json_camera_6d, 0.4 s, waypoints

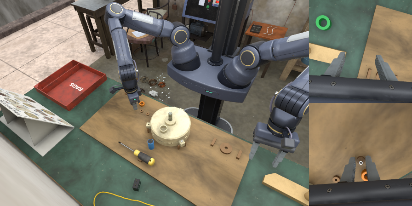R -106 15 1036, 7 66 75, -34 -69 64, 20. L 360 185 644, -7 85 52, -91 -27 32, 62. Base. Camera 1673, -7 -66 -75
{"right": {"position": [-0.106, 0.015, 1.036], "rotation": [-0.939, 0.293, -0.178, -0.336, -0.689, 0.642], "gripper": 0.020}, "left": {"position": [0.360, 0.185, 0.644], "rotation": [-0.411, 0.453, -0.791, -0.909, -0.272, 0.316], "gripper": 0.062}, "base": [0.000, 0.000, 0.000]}

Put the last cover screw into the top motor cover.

{"right": {"position": [-0.106, 0.015, 1.036], "rotation": [-0.936, 0.298, -0.186, -0.346, -0.690, 0.636], "gripper": 0.000}, "left": {"position": [0.360, 0.185, 0.645], "rotation": [-0.411, 0.453, -0.791, -0.909, -0.272, 0.316], "gripper": 0.062}, "base": [0.000, 0.001, 0.000]}
